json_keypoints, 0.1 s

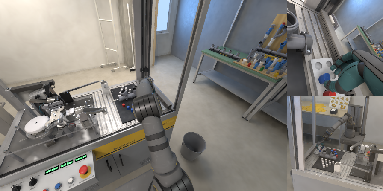R 593 -211 46, -1 0 -100, 57 -82 0, 25, tips 12 21 104, 18 58 105, 3 58 105. Base. Camera 17 122 619, 69 -33 -65, -43 -90 0
{"arm": {"points": [593.9, -210.9, 165.7, 580.2, -192.4, 45.8, 605.8, -229.4, 45.6], "thumb": [12.1, 20.6, 104.2], "index": [18.0, 58.3, 105.1], "middle": [3.3, 58.1, 104.8]}, "base": [0.0, 0.0, 0.000]}

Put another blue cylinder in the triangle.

{"arm": {"points": [593.8, -210.5, 158.4, 580.1, -192.0, 38.5, 605.9, -229.2, 38.3], "thumb": [12.3, 21.2, 104.3], "index": [17.9, 58.3, 105.0], "middle": [3.4, 58.2, 104.8]}, "base": [-0.1, 0.0, 0.000]}
